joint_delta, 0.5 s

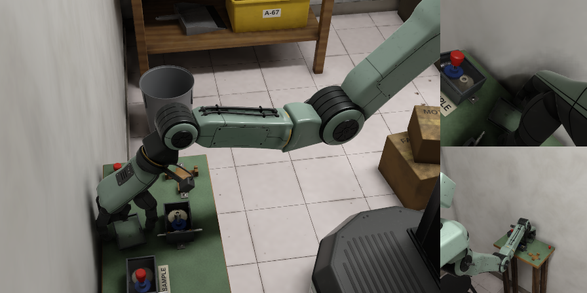R joints -7 41 67 0 -71 0, 825 111 19, 0 0 -100, 99 13 0, 45, tips 19 12 149, 19 100 150, 8 53 90, -13 48 80. Torso joints 549. Base. Camera 784 837 932, -15 -70 -69, -98 21 0

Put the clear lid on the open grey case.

R500499495500506500492t500506500i500493500m500500500r500499500 B500500500
